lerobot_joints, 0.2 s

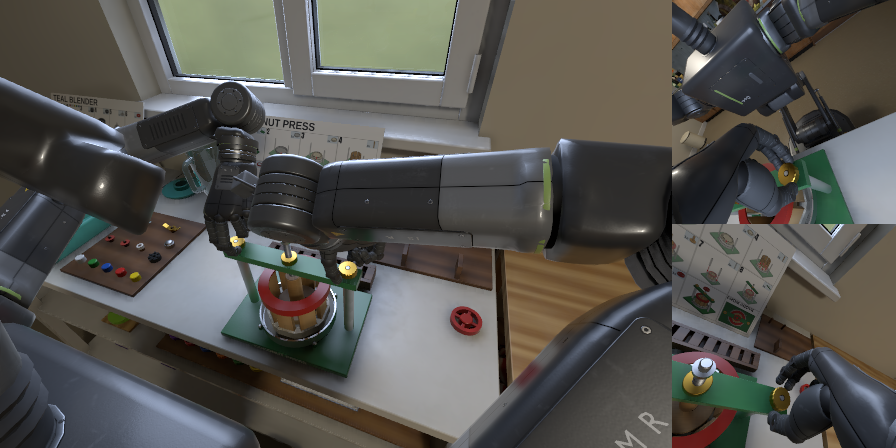R joints 147 34 -103 131 -91 90 -69, 424 -110 926, 0 -1 -100, 95 -30 0, 35, tips 15 22 124, 24 72 125, 7 72 125, -10 41 66, -21 39 60. L joints 114 28 -79 90 137 -110 -93, 422 99 925, 0 -1 -100, 98 20 0, 21, tips 14 -29 124, 24 -65 126, 5 -65 125, -10 -43 56, -22 -41 51. Torso joints 127. Base. Camera 112 -221 1288, 71 29 -64, 35 -94 -4
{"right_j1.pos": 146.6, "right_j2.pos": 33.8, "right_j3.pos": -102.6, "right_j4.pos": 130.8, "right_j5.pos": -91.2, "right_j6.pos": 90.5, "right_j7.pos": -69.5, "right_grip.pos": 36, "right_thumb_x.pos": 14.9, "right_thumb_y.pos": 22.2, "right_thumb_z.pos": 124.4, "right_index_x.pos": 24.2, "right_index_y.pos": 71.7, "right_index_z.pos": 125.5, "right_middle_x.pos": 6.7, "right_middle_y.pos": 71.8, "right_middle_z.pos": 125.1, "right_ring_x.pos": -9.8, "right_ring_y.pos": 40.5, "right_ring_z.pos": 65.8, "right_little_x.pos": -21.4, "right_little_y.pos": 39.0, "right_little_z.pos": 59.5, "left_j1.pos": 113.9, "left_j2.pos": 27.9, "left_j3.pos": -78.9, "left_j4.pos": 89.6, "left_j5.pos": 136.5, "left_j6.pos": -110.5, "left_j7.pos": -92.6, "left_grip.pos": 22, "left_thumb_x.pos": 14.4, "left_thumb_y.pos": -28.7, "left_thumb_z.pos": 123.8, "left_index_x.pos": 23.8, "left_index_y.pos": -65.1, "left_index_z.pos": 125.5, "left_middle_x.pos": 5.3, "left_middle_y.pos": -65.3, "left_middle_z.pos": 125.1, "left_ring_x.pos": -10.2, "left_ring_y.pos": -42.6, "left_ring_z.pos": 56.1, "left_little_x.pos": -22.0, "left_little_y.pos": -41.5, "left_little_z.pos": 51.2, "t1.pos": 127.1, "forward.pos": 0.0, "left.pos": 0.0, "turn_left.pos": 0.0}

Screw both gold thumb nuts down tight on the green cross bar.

{"right_j1.pos": 146.7, "right_j2.pos": 33.8, "right_j3.pos": -102.5, "right_j4.pos": 130.8, "right_j5.pos": -91.0, "right_j6.pos": 90.5, "right_j7.pos": -69.4, "right_grip.pos": 36, "right_thumb_x.pos": 15.0, "right_thumb_y.pos": 22.3, "right_thumb_z.pos": 124.4, "right_index_x.pos": 24.2, "right_index_y.pos": 71.8, "right_index_z.pos": 125.5, "right_middle_x.pos": 6.7, "right_middle_y.pos": 71.9, "right_middle_z.pos": 125.1, "right_ring_x.pos": -9.8, "right_ring_y.pos": 40.5, "right_ring_z.pos": 65.9, "right_little_x.pos": -21.1, "right_little_y.pos": 39.1, "right_little_z.pos": 59.0, "left_j1.pos": 124.3, "left_j2.pos": 21.5, "left_j3.pos": -93.3, "left_j4.pos": 87.6, "left_j5.pos": 139.4, "left_j6.pos": -115.9, "left_j7.pos": -119.8, "left_grip.pos": 7, "left_thumb_x.pos": 15.0, "left_thumb_y.pos": -46.5, "left_thumb_z.pos": 118.4, "left_index_x.pos": 21.9, "left_index_y.pos": -53.3, "left_index_z.pos": 122.4, "left_middle_x.pos": 5.5, "left_middle_y.pos": -56.7, "left_middle_z.pos": 121.2, "left_ring_x.pos": -10.3, "left_ring_y.pos": -42.8, "left_ring_z.pos": 56.1, "left_little_x.pos": -21.7, "left_little_y.pos": -41.9, "left_little_z.pos": 51.3, "t1.pos": 126.8, "forward.pos": 0.0, "left.pos": -0.1, "turn_left.pos": 0.0}
